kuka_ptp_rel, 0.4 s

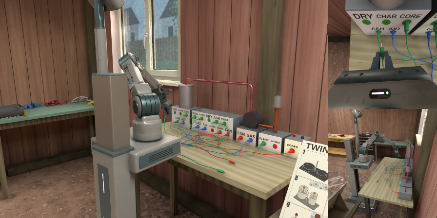R joints -70 54 -47 94 38 24 13, 604 345 121, 50 -2 -86, -2 -100 1, 12. Torso joints 569. Base. Camera -765 -890 522, 71 67 -19, 68 -73 -2

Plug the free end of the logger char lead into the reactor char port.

PTP_REL {A1 1.00, A2 2.91, A3 -2.08, A4 -3.69, A5 0.07, A6 3.24, A7 4.23}
GRIP(7.9)
